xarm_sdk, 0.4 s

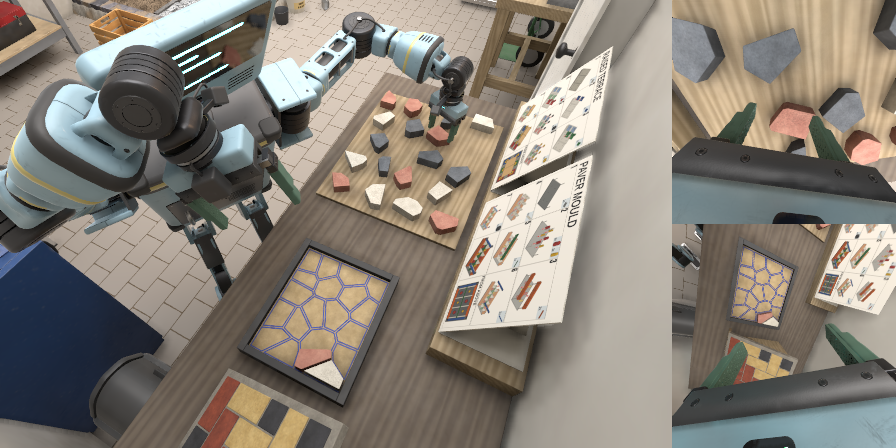R 471 12 495, 19 31 -93, 39 85 36, 110. L 184 709 86, 1 0 -100, -100 -9 -1, 75. Base. Camera 807 -50 927, -48 28 -83, 52 86 -1
right.set_servo_cartesian([470.7, 11.8, 495.0, 158.7, 2.5, 154.5])
right.set_gripper_position(850)
left.set_servo_cartesian([184.1, 708.7, 86.1, -179.7, -0.3, -84.6])
left.set_gripper_position(577)
base.move(0.0, 0.0, 0.0)

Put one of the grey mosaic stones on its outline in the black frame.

right.set_servo_cartesian([470.4, 11.9, 495.1, 158.7, 2.5, 154.5])
left.set_servo_cartesian([128.9, 804.6, 79.6, -180.2, -0.1, -92.4])
base.move(-0.1, -0.1, 0.0)
